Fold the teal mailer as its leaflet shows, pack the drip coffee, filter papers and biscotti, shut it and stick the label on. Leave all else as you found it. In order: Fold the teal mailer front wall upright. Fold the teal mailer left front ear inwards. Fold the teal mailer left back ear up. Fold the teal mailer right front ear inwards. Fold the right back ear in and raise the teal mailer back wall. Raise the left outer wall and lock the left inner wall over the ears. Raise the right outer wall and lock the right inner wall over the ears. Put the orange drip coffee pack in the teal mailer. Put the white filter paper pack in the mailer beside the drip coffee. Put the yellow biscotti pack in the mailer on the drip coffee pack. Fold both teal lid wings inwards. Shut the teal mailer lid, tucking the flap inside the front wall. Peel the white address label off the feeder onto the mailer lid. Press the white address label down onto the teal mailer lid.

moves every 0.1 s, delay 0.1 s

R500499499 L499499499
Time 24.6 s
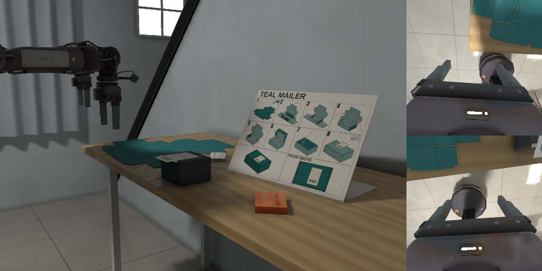C509 R422541549500600500553500415110e362488480 L365534662500600500553500415110e311486589

B502501500
R499500499 L500499499 B508505499
B516510498
B524515497
B531519496
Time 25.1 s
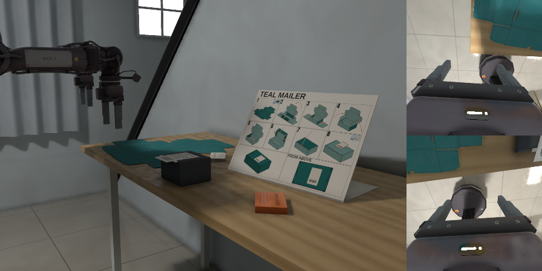C509 R426541556500600500553500415110e365488487 L370534669500600500553500415110e315485596

B537523495
B542526495
B546528494
B548530494
B550531494
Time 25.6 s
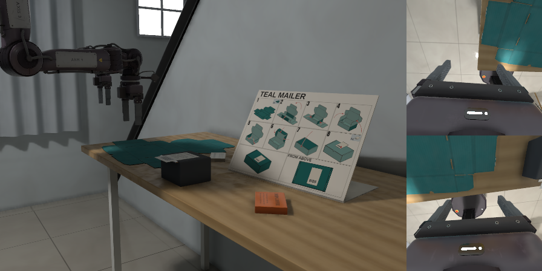C509 R440541580500600500551500414110e377488510 L387534695500600500551500414110e329485621

B550531494
B549530493
B547529494
R499499497 B544527495
B539524495
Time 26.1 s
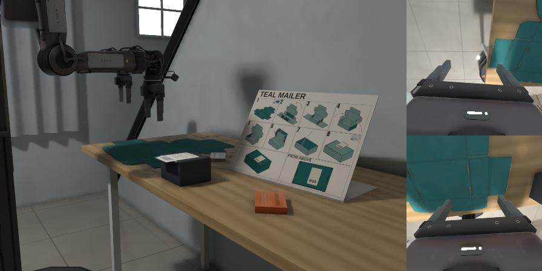C509 R455541605500600500549500413110e390488537 L405534721500600500549500413110e345486648

B533520495
B526516496
B519512498
B511507499
B504503500
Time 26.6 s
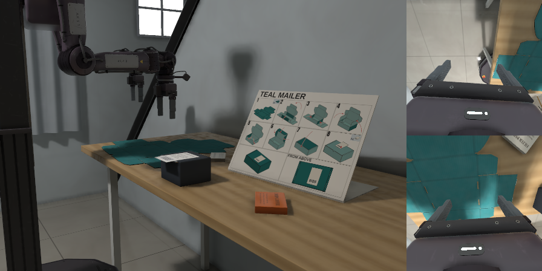C509 R461541615500600500548500412110e397488549 L413534731500600500548500412110e353486661

hold
hold
hold
hold
hold
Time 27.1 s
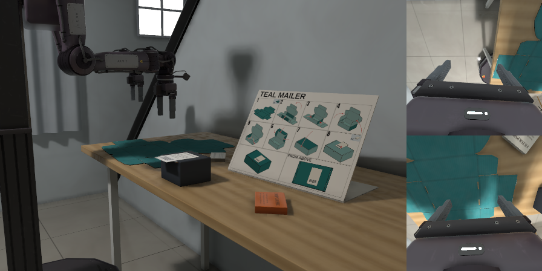C509 R461541614500600500548500412110e397488550 L412534731500600500548500412110e354485662

hold
hold
hold
R512499523507490489490 L499503474504503496500
R525499549513481479479 L499507450509506493495
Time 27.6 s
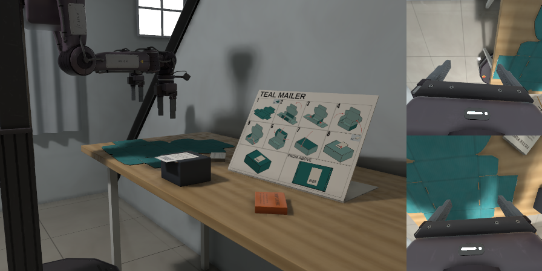C509 R465541622511599507557500418110e399488549 L412536724504600504545502411110e351487658

R521497559517476477500 L497508439510507492500
R510497561519472479463 L498508439510507491493
R494501561519468482500 L498509441510508491500
R480507555518465485460 L498509443510508492497
R466518537516463490469 L499508443509507492500
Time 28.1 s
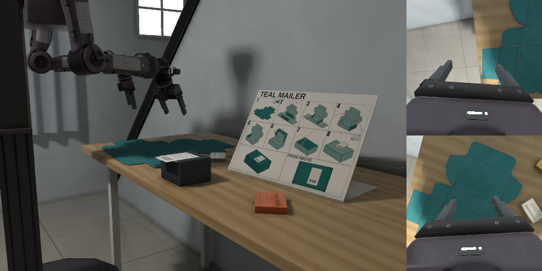C509 R466542651527585546589496455071e405487548 L411540695519596520535513407100e321485642

R458530515511463496468 L499509442509508492500e454483530
R462539488505468500500 L499511441508511493500e471485537
R472542466500474502500 L499513441507514496495
R483541452495480503500 L499515445505519501500
R493535450493485503500 L498518449503525505500
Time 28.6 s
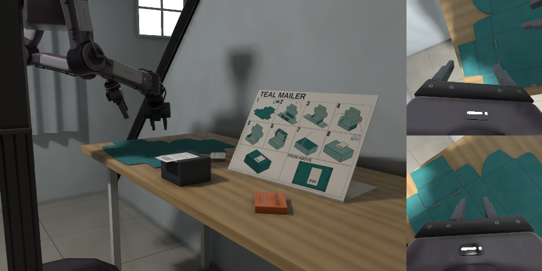C509 R449562643498582558600497508039e408486541 L410546665533590527513524404095e307478660

R498521468495492502500 L499520453501530509500
R499506489 L498521458500532512495
L498520460500532514500
L498520460500532514500
L499520460499532513500
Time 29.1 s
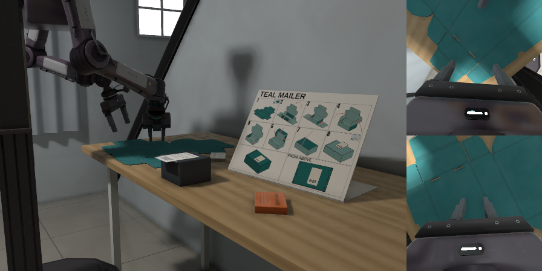C509 R448568635492584554599500515039e410486538 L410559639522597509446520418090e315481662

L499520459499532513495
L498520459500532514500
L498519463500530513500
L499511478499518507500
L499503493499506502500
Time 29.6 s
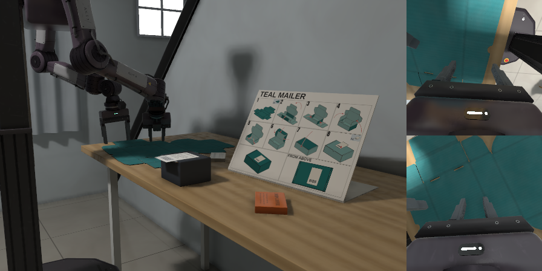C509 R449568635492584554599500515039e410486538 L410568622505600503412505452085e328486656

hold
L498499500500500500500
hold
hold
hold
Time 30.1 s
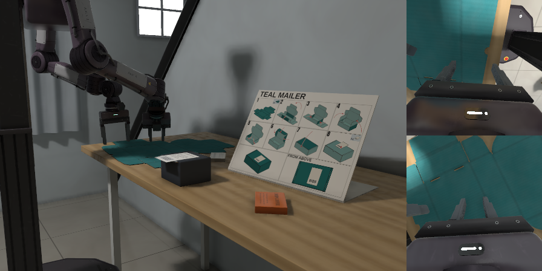C509 R448568635492584554599500515039e410486538 L409568622504600503412505453085e328486655

Le503500506
L499500500e507500513
R499500500 Le510499516
Le512499516
Le513499515
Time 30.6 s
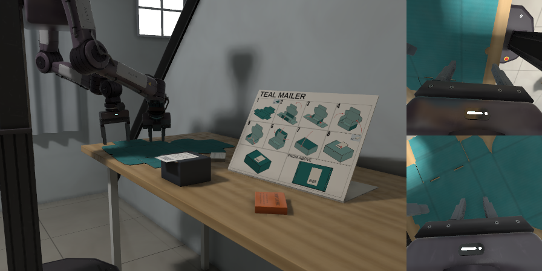C509 R448568635492584554599500515039e411486538 L409568622505600503412506453085e332486662

Le515498515
Le517498515
Le519497514
Le522496515
Le524494515
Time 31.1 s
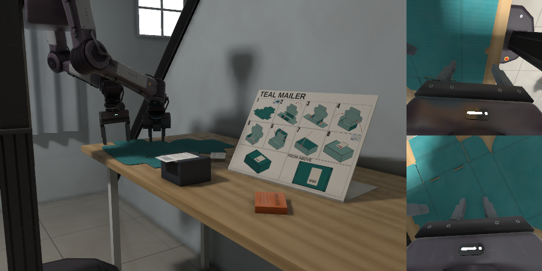C509 R448568635492584554599500515039e410486538 L409568622505600503412506453085e342484671

Le526493515
Le529492515
L500499499e531490515
Le532487514
L499500500e523490509
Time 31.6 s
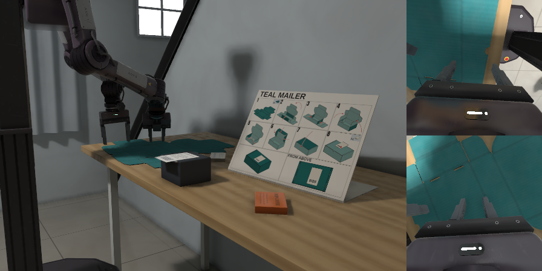C509 R448568635492584554599500515039e410486538 L409568622505600503412506453085e358479680

Le510496504
hold
hold
hold
R498509499 L499508500
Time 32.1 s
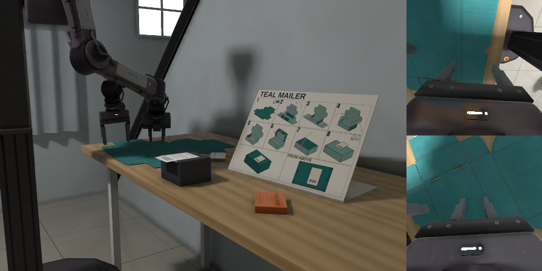C509 R448568635492584554599500515039e410486538 L409569622505600503412505452085e360478681

R497518499 L498517500
R498518500 L498518500
R499514500 L499514500
R499512500 L500511500
R498510500 L501510501
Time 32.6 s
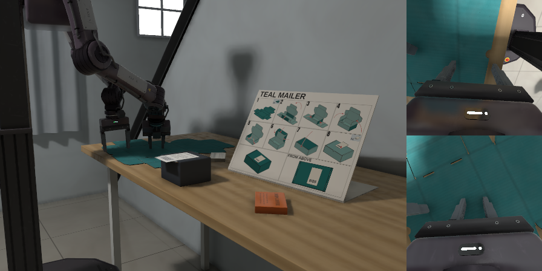C509 R448577635492584554599500515039e412486541 L409577622504600503412505453085e362478679

R496510498 L502506501
R494514497 L503502502
R494515496 L506500504
L508500506
L506497504500500498500
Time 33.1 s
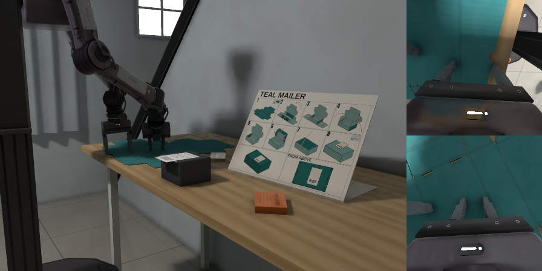C509 R448577635492583556599499515039e412486542 L411578623504600502412505453086e363478678

L504494504502499495500
L504489504504499492500
L504487504505500491500
L502495502502500496500
L499504501499500503500
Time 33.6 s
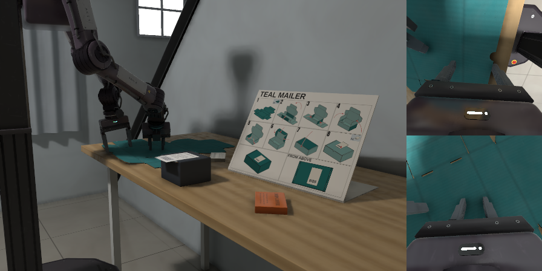C509 R448577635492583556599499515039e412486542 L411575623512599506413514453086e362476682

L497508500497500507500
L496509498496500507500
L499506500
L505501503
L506496504501500498500
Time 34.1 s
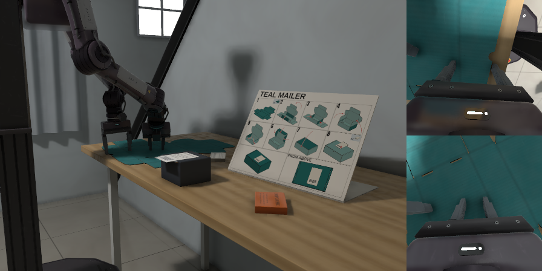C509 R448577635492583556599499515039e412486542 L411578623505600502412505453086e362478679

L505492503503500495500
L505488504505499491500
L505485504506499489500
L506481504507499487500
L507478504508500485500
